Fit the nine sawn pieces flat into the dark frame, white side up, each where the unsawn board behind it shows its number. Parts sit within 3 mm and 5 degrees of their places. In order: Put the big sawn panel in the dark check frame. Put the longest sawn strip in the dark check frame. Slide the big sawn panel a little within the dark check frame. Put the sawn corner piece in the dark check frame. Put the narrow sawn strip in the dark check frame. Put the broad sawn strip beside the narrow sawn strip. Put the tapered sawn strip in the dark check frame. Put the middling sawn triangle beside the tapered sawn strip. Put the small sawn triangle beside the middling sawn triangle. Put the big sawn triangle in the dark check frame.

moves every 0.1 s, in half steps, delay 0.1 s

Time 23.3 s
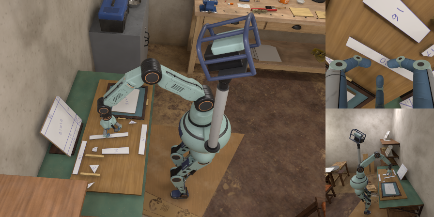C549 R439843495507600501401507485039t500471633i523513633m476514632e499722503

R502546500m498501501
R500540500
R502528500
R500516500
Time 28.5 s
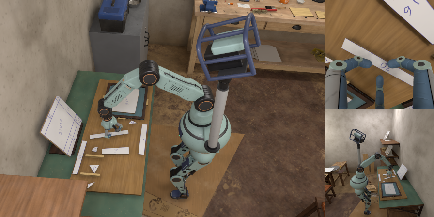C549 R440850499509600502403509479040t500472632i524514633m476514633e496726504

R500516500
hold
hold
hold
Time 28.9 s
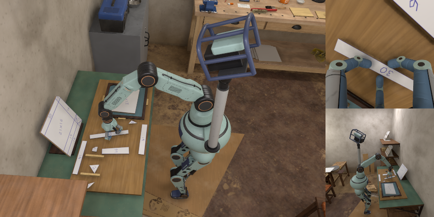C549 R440854499509600502403509479040t500472632i524514633m476514633e494729504

Rt500506500i496498500m504498500
hold
Ri496498500m504498500
Rt500503500i496498500m504498500
Rt500498500i499499499m501499499
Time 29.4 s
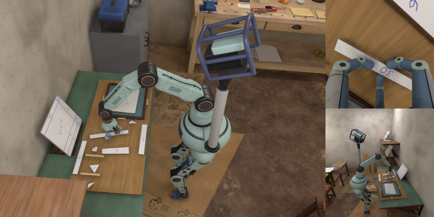C549 R440854499509600502403509479031t500477632i521512633m479512633e494729504

Rt500499499i496498497m504498497
Rt500502498i493496496m507496496
Rt500504498i491496495m509496495
R500498500
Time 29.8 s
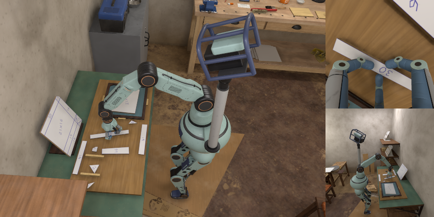C549 R440854499509600502403509479029t500479631i521510632m479510632e494729504

R500494500
R500486502
R500478504500498500500
R497470516500492500500
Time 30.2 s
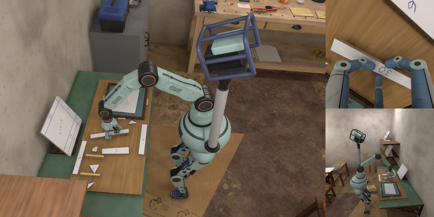C549 R440851499508600502403509479027t500481630i521509632m479509632e495727505

R493464534500482500500
R491462558498472500500
R488466583498460500500
R482474601500450502500
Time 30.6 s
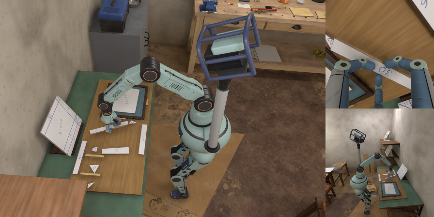C549 R439844509508600502407508463027t500481630i521509632m479509632e497724508

R481482613500444502500
R479488617500442502500
R479494619502440502500
R479500621502440500500
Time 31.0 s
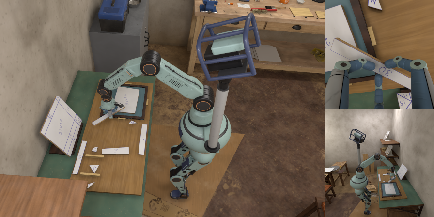C549 R434840537504600505434507425027t500481630i521508632m479509632e498724523

R479504621502440500500
R481508615502442500500
R483512607504446500500
R484514591504454502500
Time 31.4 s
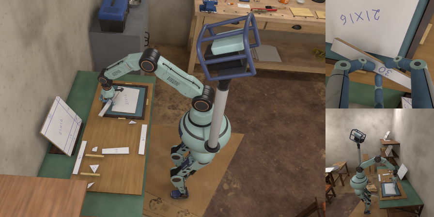C549 R430842559503600507468507406027t500481630i521508632m479509632e496728532

R487516575502462502500
R490518554502472500500
R493520532502484500500
R497514516502490500500
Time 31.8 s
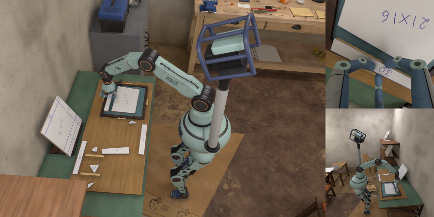C549 R428845574501600508492508401027t500481630i521508632m479509632e495736541

R500508506
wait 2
R500498500
hold
R500502500
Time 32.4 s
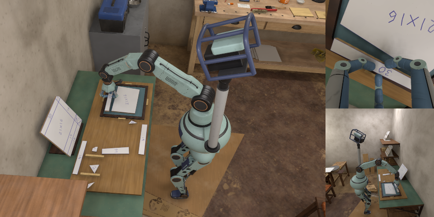C549 R427847575500600509495509401027t500481630i521508632m479509632e494737542

R500510496496502502500
R500518494492502502500
R500518496
R500514498
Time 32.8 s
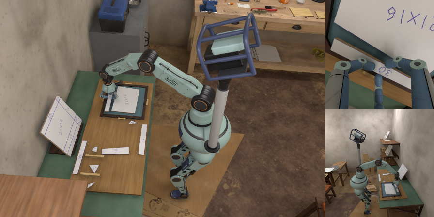C549 R427850575500600506494506400027t500481630i521508632m479509632e494739543

R500512498502500502500
R500512498
R500506494
R500502490
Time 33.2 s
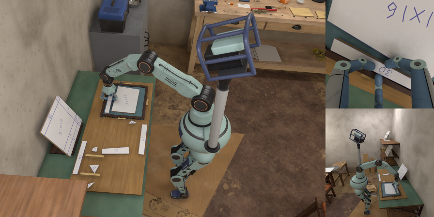C549 R427852574499600507494506400027t500481630i521508632m479509632e494740542

R500500492
hold
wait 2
R500498500t500499500i493499496m507499496
R500496500t500495501i498502498m502502498
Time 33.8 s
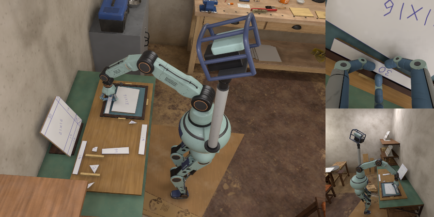C549 R427852573499600507494506400027t500481630i521508632m479509632e493740542

Rt500490502i504506500m496506500
R500496500t500489502i507507501m494507501
R502488502500502500500i507506501m493505501
R506480504500508500500t500497501i504503501m496502501
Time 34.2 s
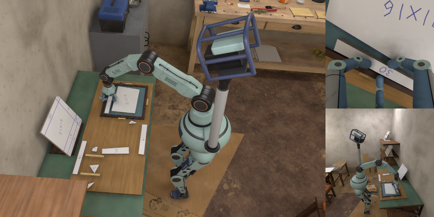C549 R427851573499600507494506400042t500470632i525514632m475514632e494739542

R520478509498524502500
R537480518494542504500
R553484526492562506500
R563488531492574506500
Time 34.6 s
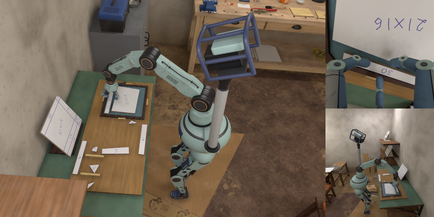C549 R433847576498600504471504404047t500468633i527516633m472516633e497734543

R570492535490582506500
R572496535488584507500
R572500535488584505500
R572502535486584503500
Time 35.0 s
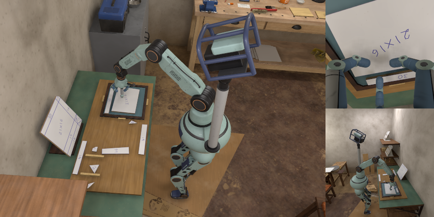C549 R448845583493600499421494440047t500469633i528516633m472516633e505725548

R572502535486582501500
R572506535486580501500
R569508533486578501500
R561512529486572499500
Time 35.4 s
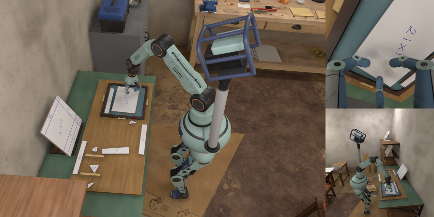C549 R464846590489599494401489498047t500469633i528516633m472516633e513720554

R547516524488558499500
R535518517492540498500
R518520509496520498500
R504520502
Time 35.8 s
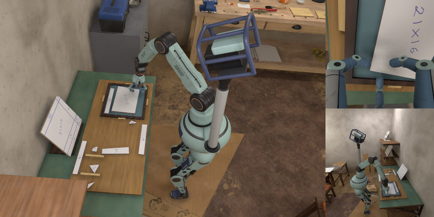C549 R473850595487599491407491537047t500469633i528516633m472516633e517720560

R496512496
R490504492
R483500487
R477500483
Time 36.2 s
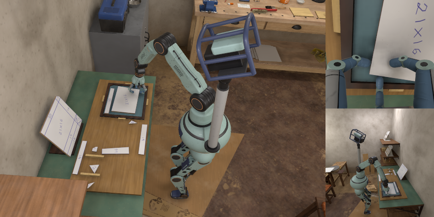C549 R471852593487599490408492538048t500468633i528516633m472516633e515722560

R475500481m501500500
R477500483
R477500485
R479500485
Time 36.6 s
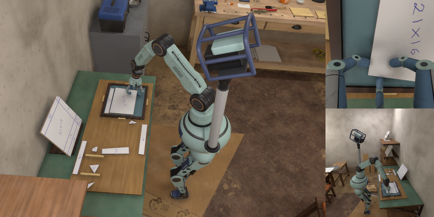C549 R466852590488599491408492538048t500468633i528516633m472516633e513722558

R485500489t500501499m502500499
R492500494
R496500496
hold
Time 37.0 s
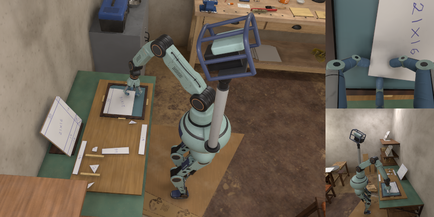C549 R464852588488599491408492538048t500468633i528516633m472516633e512723557

hold
Rm503499499
R500500500t500499503i506503507m497502507
R506500504t500490513i512507512m490507514
R512498509t500479515i511506511m487509514
R510492508t500485509i514508509m482510510
R504486500t500486503m480509506
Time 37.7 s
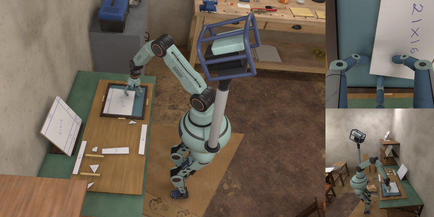C549 R465850589487599491408491537063t500462643i537521643m469520644e513721557

R493472486500498504500t500490500i503502501m482507503
R483454471502496508500t500498499m489504500
R472446445509492516500m503498498
R463448424511488524500m507496497
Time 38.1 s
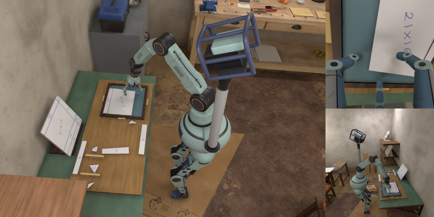C549 R464844586485598492407489536092t500448646i544526647m448529650e515716554

R454458408507486520500m507497498
R448468398503486512500
R443476394500486510500
R443480392500484508500
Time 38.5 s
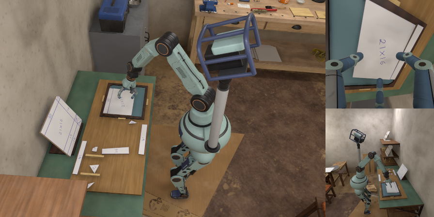C549 R452834564471596495407473525086t500449646i544525647m456526647e517707537

R445484392500484508500m500499500
R445488392500486508500
R445492390500486508500
R447492390500484508500
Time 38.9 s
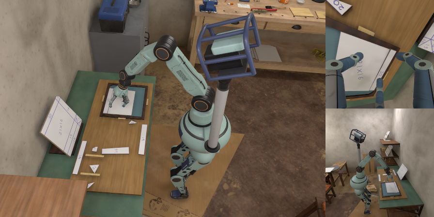C549 R441831543467594493406469515085t500449646i544525647m456525647e515706529

R447494388500484510500
R447496390503484512500
R449498388503486512500
R449498386503486512500
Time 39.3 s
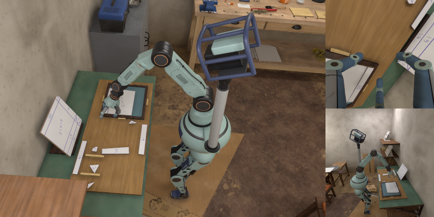C549 R429830519462592491407462504085t500449646i544525647m456525647e511708518

R449500388502484510500
R449502388502484510500
R449506386502486510500
R451508388504486508500
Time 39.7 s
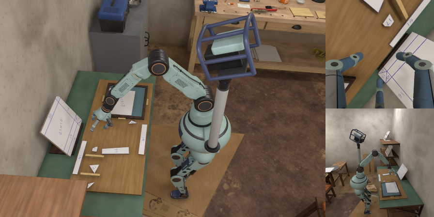C549 R418830494456589488411455492085t500449646i544525647m456525647e506712507

R453510394504486506500
R458512402504488502500
R462514418506490494500
R469516435508492490500
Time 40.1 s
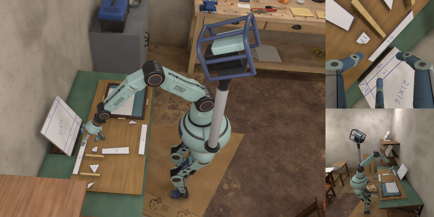C549 R407832469456589488413454481085t500449646i544525647m456525647e499724493

R480516457506494492500
R489514472502496496500
R495508488500498500500
hold
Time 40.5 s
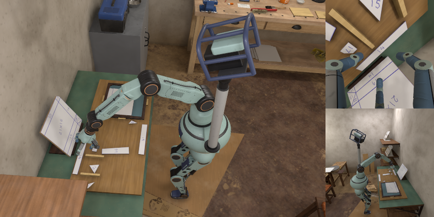C549 R403835461461591489412459476085t500449646i544525647m456525647e496730490

R500502500
hold
hold
hold
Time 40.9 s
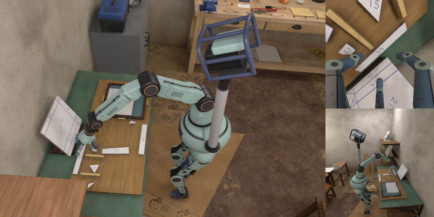C549 R403836460460591489412459476085t500449646i544525647m456525647e496731489

R502524500
R502546500502500500500
R502550500
R500536500
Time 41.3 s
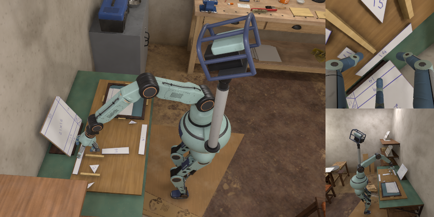C549 R403843460461591490412459476085t500449646i544525647m456525647e494735489

R500522500
R500512502
R498504508
R499502514
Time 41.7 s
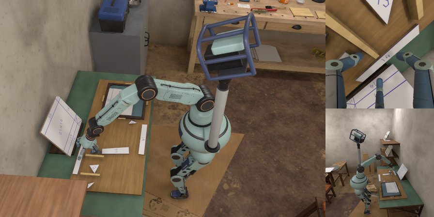C549 R403847461460591490412459476085t500449646i544525647m456525647e493737488

R497500520
R497498520
hold
R502492500
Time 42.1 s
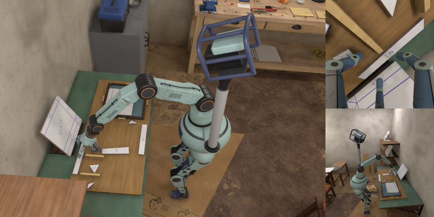C549 R402846465460591490412459476085t500450646i544525647m456525647e493736490

R502478496
R500466498
R500474500
hold
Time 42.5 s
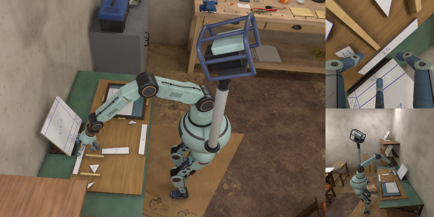C549 R402841464460591490412459476085t500450646i544525647m456525647e494733491

hold
hold
R500492500502496500500t500506501i495497500m505497500
R504484502504488498500t500512494i490494494m510494494
R508484504512472495500t500512492i490494492m510494492
